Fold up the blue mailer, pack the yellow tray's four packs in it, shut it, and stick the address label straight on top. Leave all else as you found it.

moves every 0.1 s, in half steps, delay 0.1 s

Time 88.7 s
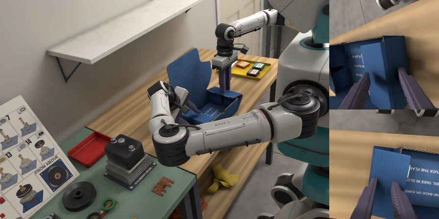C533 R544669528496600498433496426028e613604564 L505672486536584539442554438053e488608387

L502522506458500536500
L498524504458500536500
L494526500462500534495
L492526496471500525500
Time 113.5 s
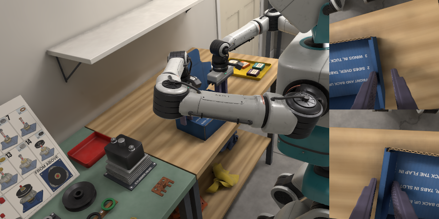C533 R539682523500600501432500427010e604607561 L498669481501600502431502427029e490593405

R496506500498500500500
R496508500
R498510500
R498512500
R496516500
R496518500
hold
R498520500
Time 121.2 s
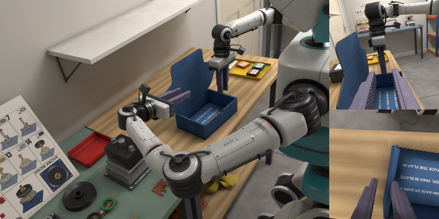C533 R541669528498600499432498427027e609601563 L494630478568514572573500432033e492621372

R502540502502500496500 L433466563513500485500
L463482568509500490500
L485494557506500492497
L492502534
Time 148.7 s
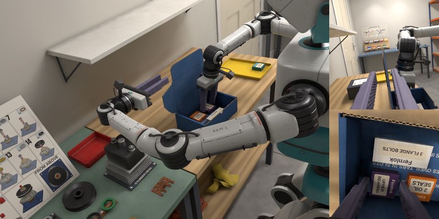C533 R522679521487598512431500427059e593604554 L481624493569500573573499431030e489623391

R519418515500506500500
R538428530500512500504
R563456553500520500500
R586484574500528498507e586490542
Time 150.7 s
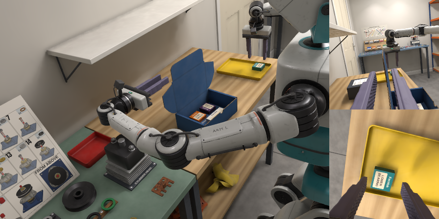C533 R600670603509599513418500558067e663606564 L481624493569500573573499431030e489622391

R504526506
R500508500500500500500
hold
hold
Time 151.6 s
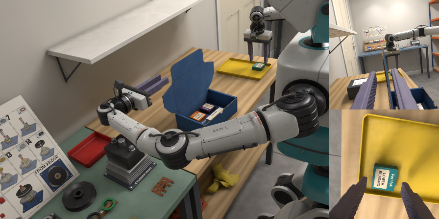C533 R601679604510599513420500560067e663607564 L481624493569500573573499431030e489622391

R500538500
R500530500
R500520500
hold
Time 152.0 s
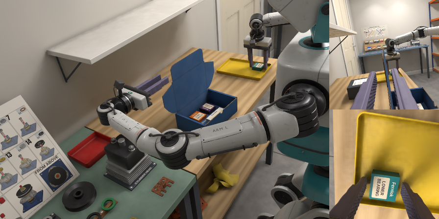C533 R601686604510599513420500560067e662608564 L481624493569500573573499431030e489622391

R500502500
R500500500500500500496
hold
hold
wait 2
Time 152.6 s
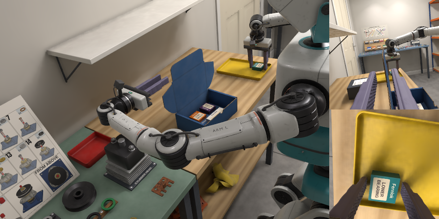C533 R601686604510599513420500561063e662608564 L481624493569500573573499431030e489622391

R500500500500500500496
hold
R500500500500500500496
hold
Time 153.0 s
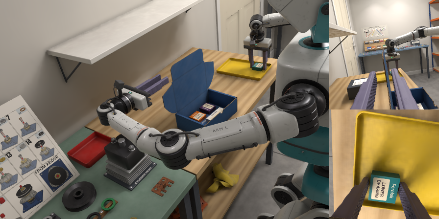C533 R601686604510599513420500561055e662608564 L481624493569500573573499431030e489622391

R500500498500500500496
hold
R500500500500500500496
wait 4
R500478500
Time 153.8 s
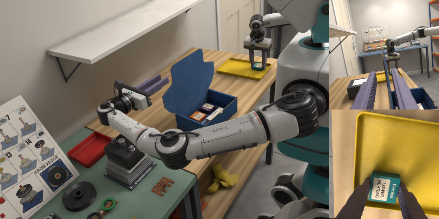C533 R601686603510599514420500560051e662608564 L481624493569500573573499431030e489622391

R498456496
R481444473
R465444444
R448454416500502500500
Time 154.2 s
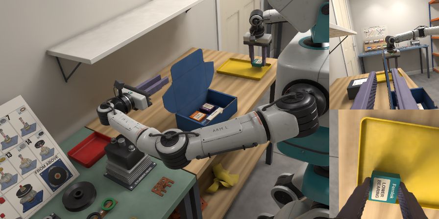C533 R598677599510599514420500561051e662607564 L481624493569500573573499431030e489622391

R437468397e460484510
R433476391500504500500e447482513
R433476391e432480511
R432478389498502500500
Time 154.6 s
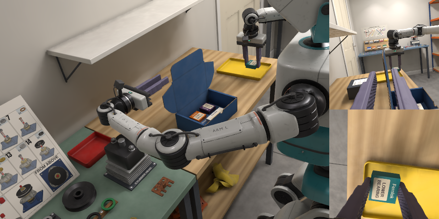C533 R584669577510598514422499562051e650603567 L481623493569500573573499431030e489622391

R434476389498502500500
R432476389498504500500
R431478391
R427482394498502500500
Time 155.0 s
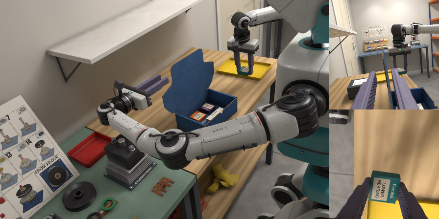C533 R569664553511598514423500564051e630599567 L481624493569500573573499431030e489623391

R423486396498504502500e389478473
R421488398e390476463
R419490400500502502500
R415494402500502500500
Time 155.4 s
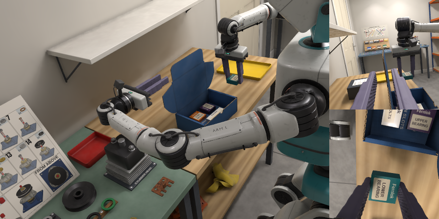C533 R549661527511598513425500566051e604595560 L481624493569500573573499431030e489622391

R411498402500502500500
R411498402498504502500
R411498404
R411498406500502502500
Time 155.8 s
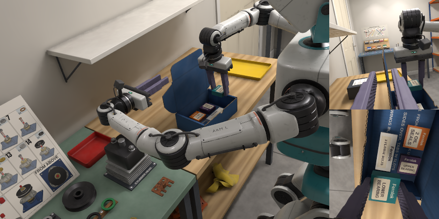C533 R532660508512598513426501568051e581595542 L481624493569500573573499431030e489622391

R413504408500502502500
R430524427
R452548454500500504500
R475566479
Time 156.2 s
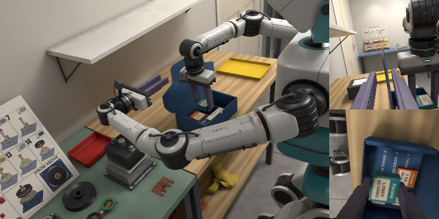C533 R515664490513598513427500569051e568598524 L481624493569500573573499431030e489622391

R492574496500500502500
R498568502
R500556502
R500538502
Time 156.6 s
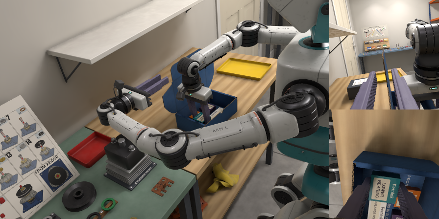C533 R513679489512599513427500569051e567606523 L481624493569500573573499431030e489622391

R500524502
R500518500
R500516500500500500510
R500508500500500500508
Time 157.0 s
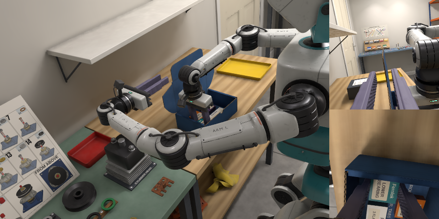C533 R513685489512599513427500569051e566608523 L481624493569500573573499431030e489622391

hold
hold
hold
hold
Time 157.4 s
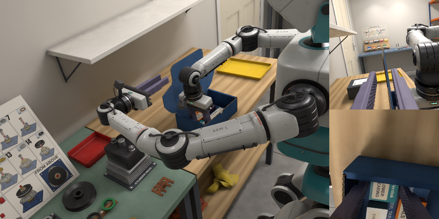C533 R513686489511599513427500569059e566609523 L481624493569500573573499431030e489622391

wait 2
R500478502
R500452502
R500430500
R502418500 L502500502
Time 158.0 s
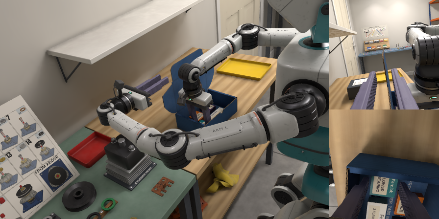C533 R513678489511599513427500569059e567604523 L481624493569500573573499431030e489622391

R511414511496500504500 L515500513
R525424527488500509500 L527500529500500500496
R547454552481500517500 L538500540
R564482573473500523497 L542500544500500500495
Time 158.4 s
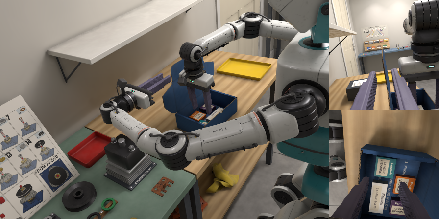C533 R517661493506600507427499569059e576596537 L486624497569500573573499431029e489623392

R574494582467500526500 L540500540
R576496582467500526496 L532500534500500500476
R578496582467500528500 L519500521
R578494584467498528500e690540567
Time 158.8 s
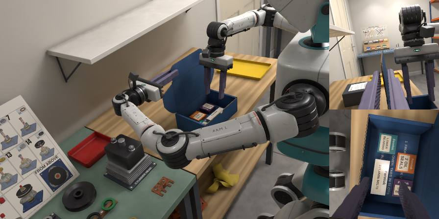C533 R533659511484597484427499569055e612604564 L494624505569500572572499431003e489625394

R576492584467498528500 L502500500502498504500
R572490585467500528497 L504500498506498508500
R553488590462500532500 L508502494517500519500
R523484595456498536500 L511506489532500536500
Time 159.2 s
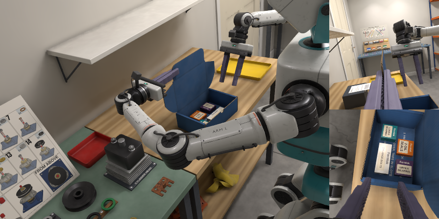C533 R550657529463584460427500568052e652612567 L495624505569500573573505431002e489626393

R483482597454500540500 L515510485547498550500e505514474
R449478593456500542500 L519514483555498561500
R428478584466500534500 L519520483561500567500
R422480574477500521500 L517524483563500569500
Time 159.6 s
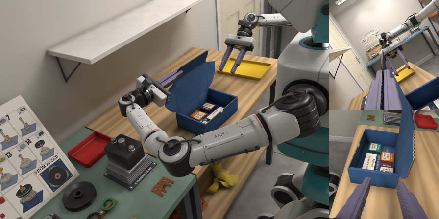C533 R545652551441551437427500568052e652619566 L499625501569500573560556443002e491630387

R420482546489500511500 L515530485564500571500
R425486518e424500502 L511532487563500569500
R448492497 L508528492551500554500
R471496485502500500500 L504522496536502538500
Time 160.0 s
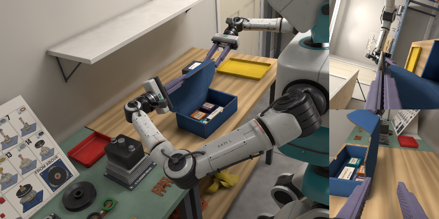C533 R529649559438541433427500568052e635621567 L502630498568500573520596481002e494637384

R483500483 L502520498530502533500
R485500481 L502518500528502531500e519546517
R493500480 L502516500525502527500e534574534
R501500480 L500514500521500523500e542580548
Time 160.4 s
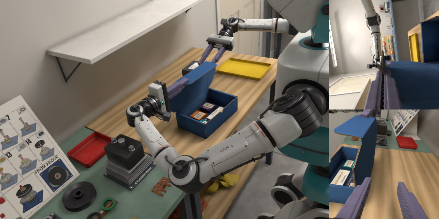C533 R525649555438542434427500568052e634621567 L503633498569500573495600504002e498647388

R509502482 L500512502519500519500e549578560
R509500482 L500510502519500519500e558576581
R511500479 L498512502519498517500e569568601
R514500459 L496510502e550540572
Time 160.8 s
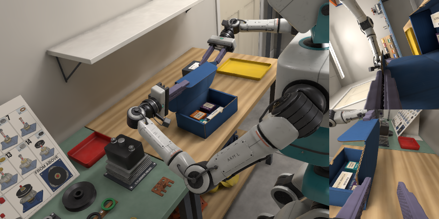C533 R526649551438542434427500568052e638621567 L503635498569501572480596518002e510662404

R515500439 L498508502e521514527
R504500428 Le506506506
R488500426
R471498435 L500506504498498500500
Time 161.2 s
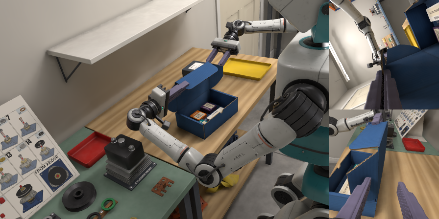C533 R528649539438542434427499569051e643621567 L502636497569499572478595522002e512664408

R461498446498500500479
R458500464
R465500482500500500460
R477500489500500500460
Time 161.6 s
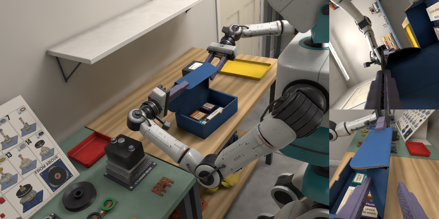C533 R521649529438542434427500568049e636622567 L502636497568499573477595522002e513664408

R486500493500500500462 L502504502494500496524
L502496502479502481500
L506488500464502462528
L502480502451502448500
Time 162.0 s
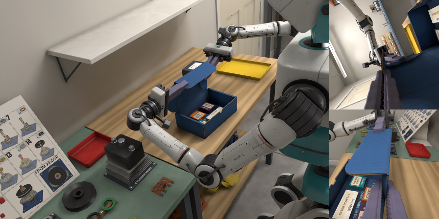C533 R518649528438542433426499568009e635622567 L502635498568500573487598512019e512664407

L496472504445502441500
L490474504445502439500
L484478503449500442504
L474484491462500458500
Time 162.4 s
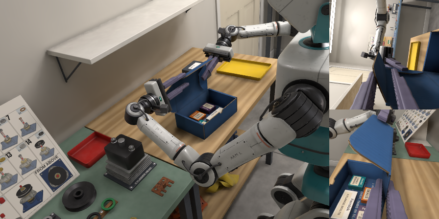C533 R518649528438542434427499568008e635622567 L501629499569500573530591472034e507659406

L463488474475500471506
L448492465470500469500
L434492465462498462506
L423500492450498452500
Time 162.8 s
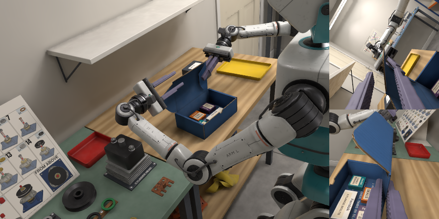C533 R518649528438542434427499568008e635622567 L491627493569501573552570451046e501652403

L423508518441496447506
L441512525450496458500
L463516520465496476500
L471516517471498483500
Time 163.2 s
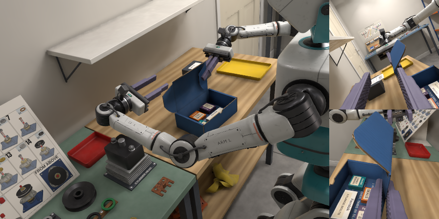C533 R518649528438542434427500568008e635622567 L476628496568506573570526433052e495637411

L471516515471498483500
L473516515471496483500
L480548509466496502500
L490586502461498522500
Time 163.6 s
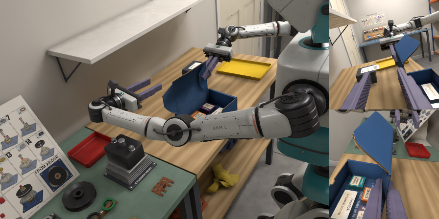C533 R518649528438542434427500568008e635622567 L471633499568514572572503431052e493623419

L504580492467498526500
L521554483479500517500
L533536478487500513500e507568448
L547520484
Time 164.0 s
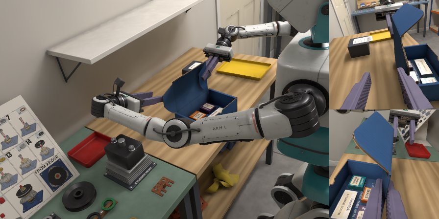C533 R518649528438542434427500568008e635622567 L473648496563540567573500431052e493634410

L564506489498500502500
L572500500
L569498517
L558498533
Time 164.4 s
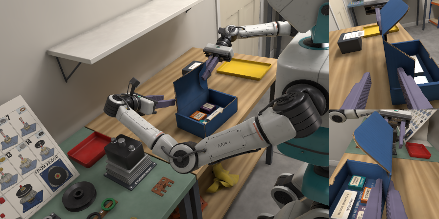C533 R518649528439542433426499567008e635622567 L486649495561543566573500432052e497645401

L548498544502502498478
L532500542
R498502498500502500500 L518500533500500500460
L507500524500498500460
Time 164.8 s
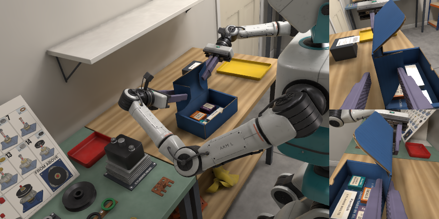C533 R518649528438542433427500568008e635622567 L495649503562542566572500431053e498647405

L505500516500500500460
L500500508500500500477
hold
hold
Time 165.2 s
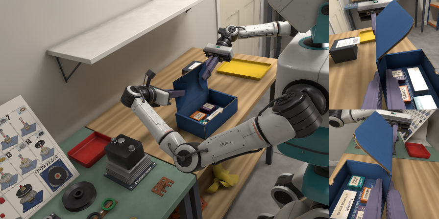C533 R518649528438542434427500568008e635622567 L496649505563542565572500430008e498646407

R500502498500500500518 L500500504500496500518
hold
hold
hold
hold
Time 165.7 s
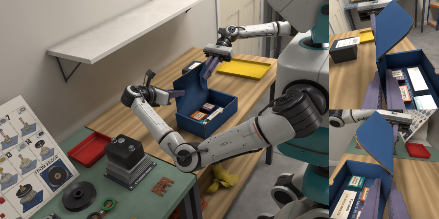C533 R518649528438542433427500568026e635622567 L496649506563542565572500431024e499647407

R498498502500502500497
hold
R500500500500500500500
R500500500
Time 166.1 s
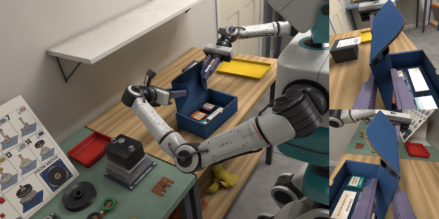C533 R518649528438542434427500568024e635622567 L496649506562542566573500431026e499647407

hold
R506500508500502500520 L492500492500502500518
R519498523 L475498481
R534498540500502500527 L458496468500502500525
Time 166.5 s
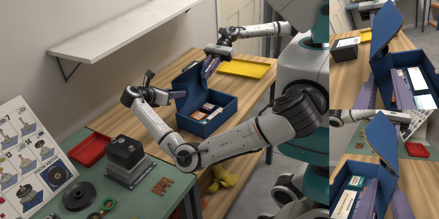C533 R520649530438542434427500569025e637622567 L494649504563542565572500431026e498646406

R547496558502502500500 L446492455500502498500
R554506545511502489511 L450482456489498483532
R558524505529500473500 L471464473472494455500
R559540471542498460506e508444506 L490452491461492434506
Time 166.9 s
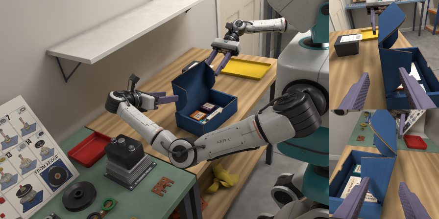C533 R532651537442554440428500569058e645618567 L484645496569538562572481433058e494638408

R556546461550500453500e482446505 L498448500456490426500
R554546457550500451505 L504446508454490426506
R552546455550500453500 L511448515456490428500
R538544462542500462500 L523462529465492442500
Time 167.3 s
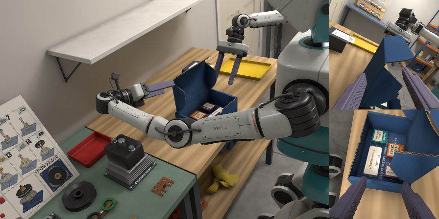C533 R544661527468589467428500569069e638608568 L485633497580516558548425454070e494629418

R515542471525502477500 L542480546480496469500
R499540480509500490500 L553494553
R498530492 L548500548
R500522498e500502500 L537506526502500504500e514534501
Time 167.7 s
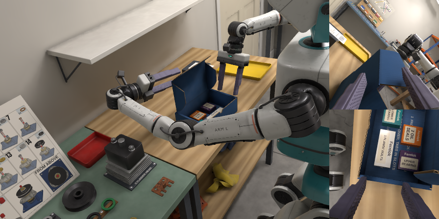C533 R545669523478595478428499569069e629607568 L495630507580510558538416462070e497636420

R500522500 L532514496509502512500
R500526500 L533518476517504523500
R502528500 L536518464522510537500
L542522460524514547500
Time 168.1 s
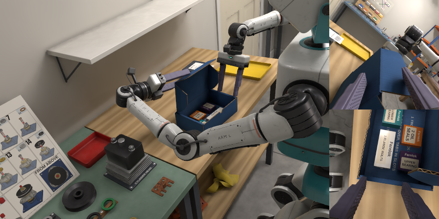C533 R545669523477595477428499569069e630607568 L503633503580518557551429452070e499644413

L548528458525516553500
L548536458525514557500
L544544460525512557500
L536548468525510555500
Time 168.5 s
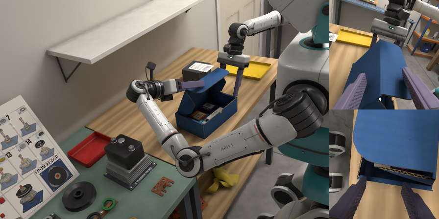C533 R545669523477594477428499569069e630607568 L514640494573540556568466435071e500650401

L525548479525508551500e518530453
L513546487522504543500e520528461
L502544496518502533500
L496540504513500523500
